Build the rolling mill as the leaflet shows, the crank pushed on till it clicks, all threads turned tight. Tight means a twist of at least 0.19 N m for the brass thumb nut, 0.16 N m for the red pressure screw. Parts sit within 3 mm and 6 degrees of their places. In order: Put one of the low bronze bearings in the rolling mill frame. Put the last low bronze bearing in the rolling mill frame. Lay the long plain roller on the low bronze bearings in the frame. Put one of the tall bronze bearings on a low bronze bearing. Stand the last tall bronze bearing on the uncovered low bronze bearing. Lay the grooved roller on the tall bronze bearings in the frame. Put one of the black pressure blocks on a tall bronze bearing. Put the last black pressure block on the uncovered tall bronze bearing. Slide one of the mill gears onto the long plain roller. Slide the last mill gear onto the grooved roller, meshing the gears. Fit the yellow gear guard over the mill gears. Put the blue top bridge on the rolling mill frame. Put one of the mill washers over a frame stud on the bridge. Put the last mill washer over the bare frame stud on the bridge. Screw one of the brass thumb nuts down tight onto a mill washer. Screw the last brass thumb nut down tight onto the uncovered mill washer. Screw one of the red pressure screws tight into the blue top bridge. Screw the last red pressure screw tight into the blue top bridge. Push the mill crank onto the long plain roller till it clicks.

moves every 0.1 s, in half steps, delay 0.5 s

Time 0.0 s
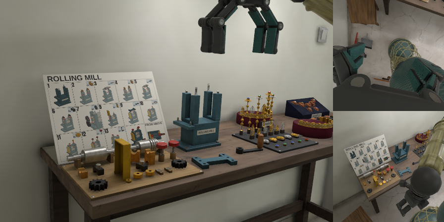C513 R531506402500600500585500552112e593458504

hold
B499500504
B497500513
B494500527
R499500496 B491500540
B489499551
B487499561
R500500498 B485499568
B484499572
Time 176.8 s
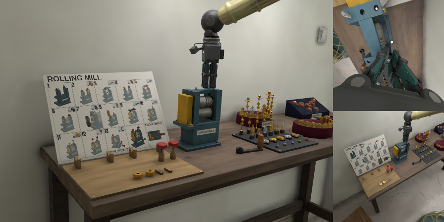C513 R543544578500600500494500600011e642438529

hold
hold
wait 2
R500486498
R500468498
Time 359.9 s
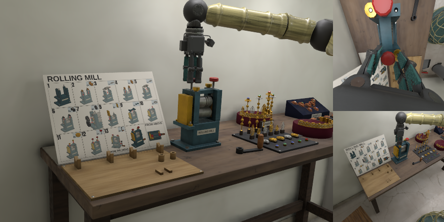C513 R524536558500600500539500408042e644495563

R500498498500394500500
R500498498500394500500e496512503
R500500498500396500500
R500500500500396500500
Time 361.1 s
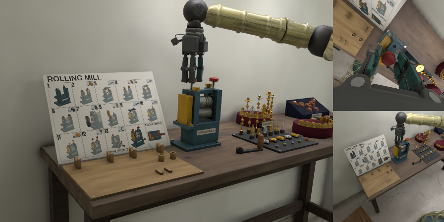C513 R524536557500600500548500588042e643499564

hold
R500498498500528500500
R500498498500558500500
R500498498500582500500
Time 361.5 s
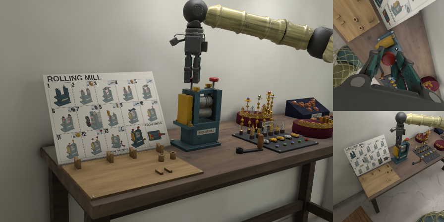C513 R524536558500600500520500598033e643501564

R500498498500596500500
R500498498500602500500
R500498498500604498500e498494498
R500498498500606498500
R500498498500606500500
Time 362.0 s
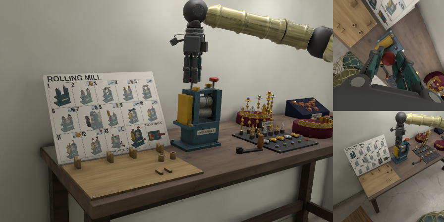C513 R524536558500600500540500592032e643500564

R500498498502604498500
R500498498500604498500e498494498
R500498498500606498500
R500498498500604498500
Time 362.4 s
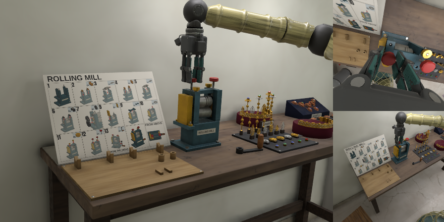C513 R524536557500600499595500531032e643498563

R500498498500604498500
R500498498500604498500e500494498
R502498498500606498500
R502498498500606498500
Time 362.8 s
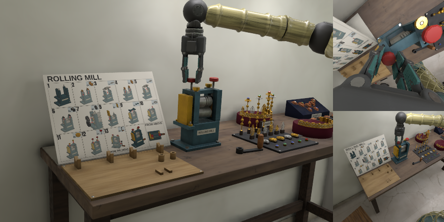C513 R524536558500600500593500464032e643497563

R500498498500604498500
R500498498500604498500
R500498498500604498500e500494498
R502498498500604498500
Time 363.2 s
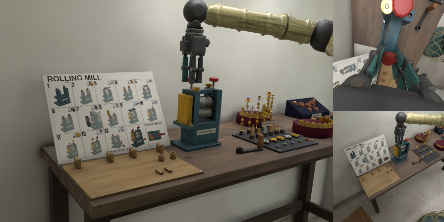C513 R524536558500600500532500405032e644494563

R502498498500602500500
R500498498500588500500
R500498498500566498510
R499498496500536500509
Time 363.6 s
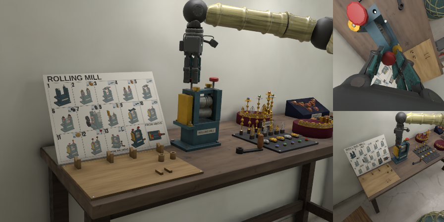C513 R524536558500600500464500407032e644492562

R499498496500512500500
hold
R500500500500494500500
R500500500500470500500
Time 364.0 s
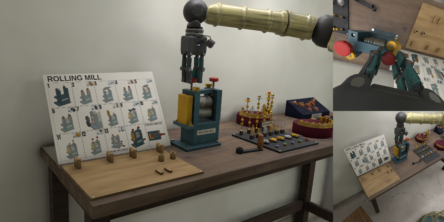C513 R524536558500600500411500454032e644490561

R500498498500442500500e496510503
R500498498500418500500
R500500498500402500500
R502500500500396500500
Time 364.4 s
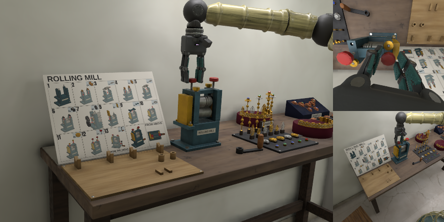C513 R524536557500600500405500470042e644489561

R502498498500396500500e499514504
R500498498500396500500
R500500498500396500500
R500500498500396500500
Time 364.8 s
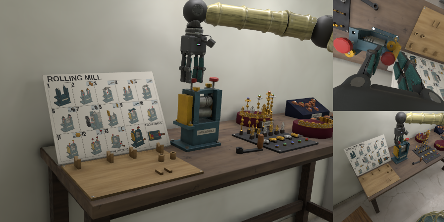C513 R524536557500600499424500435041e644491562

R500498498500396502500
R500498500498396502500e499516504
R500500500500394500500
R500502500500396500500
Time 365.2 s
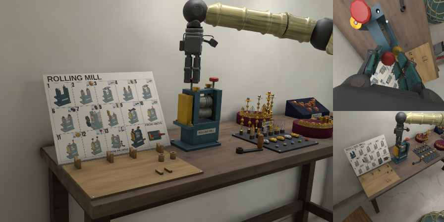C513 R524536557501600500491500400041e644493562

R499498496500396500500
R499498496500396500500
R500498498500394500500
R500500500500394500500e496514503
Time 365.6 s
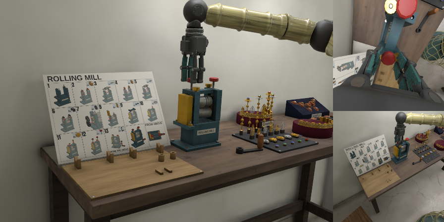C513 R524536557500600500564500423041e644495563

R500500498500396500500
R500500498500396500500
R500498498500396500500
R500498498500400500500
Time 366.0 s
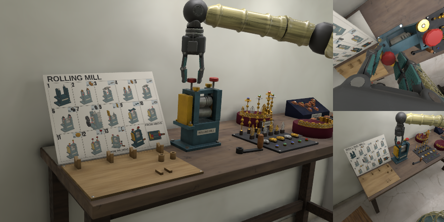C513 R524536557500600500600500490041e643497563

R500498498500414500500
R500498498500436500460e498510502
R500498498500468500460
R500500498500490500460
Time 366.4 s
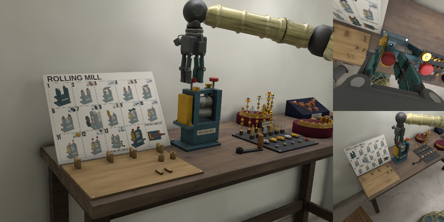C513 R524536557500600500577500564041e643499564

hold
hold
hold
R500500498500528500500
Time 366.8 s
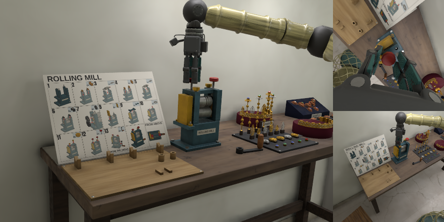C513 R524536557500600500524500597040e642500564

R500500498500556500500
R500500498500580500500
R500500498500594500500
R500500498500602500500
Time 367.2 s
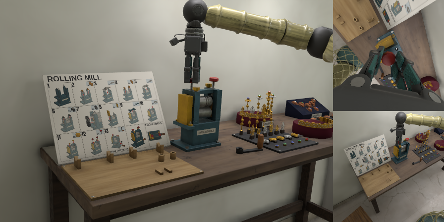C513 R524536558500600500520500598033e642501564

R500500498500604500500e500498500
R500500498500604498500
R500500498500604498500
R500500498502604500500
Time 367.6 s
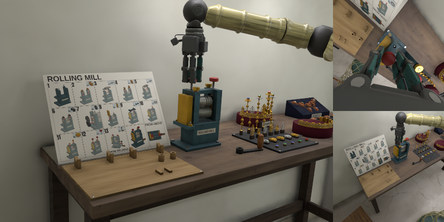C513 R524536558500600500561500579033e643500564

R500500498502604498500
R500500498500604498500e500496498
R500500498500604498500
R500500498500604498500
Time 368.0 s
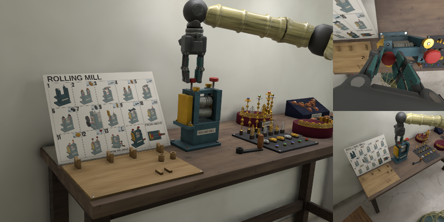C513 R524536558500600499599500514033e643498564

R500500498500604498500
R500500498500604498500
R500500498500602500500e500498500
R500500498500588500500
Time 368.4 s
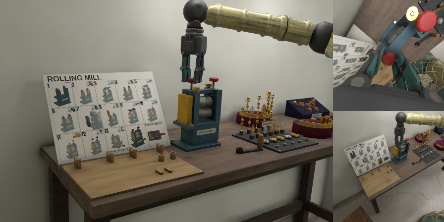C513 R524536558500600500580500440033e643496563

R500500498500568500510
R500500498500538500509
hold
hold
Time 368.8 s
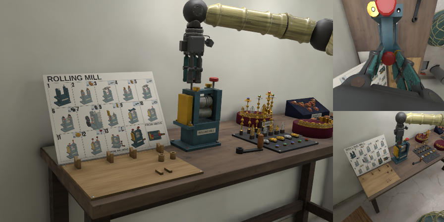C513 R524536558500600500515500401033e644494562

R500500498500496500500
R500498498500478500500
R500498498500456500500
R502498500500434500500
